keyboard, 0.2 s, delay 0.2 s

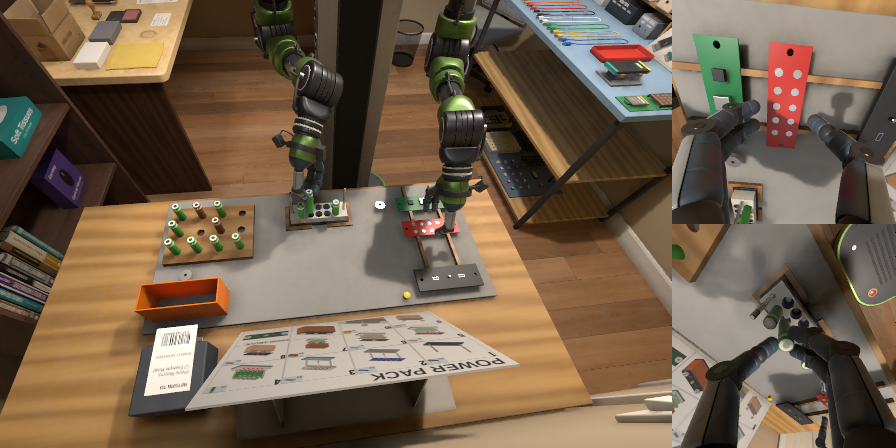R -47 570 464, 2 98 -19, 44 16 88, 9, tips 0 -14 146, 12 12 147, -12 12 147. L 272 626 430, -1 100 2, 12 2 -99, 52, tips 0 35 146, 12 -34 147, -12 -34 147. Base. Camera 688, 3 84 55, 100 -3 0

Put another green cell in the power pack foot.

R> f1 x9 L> x1
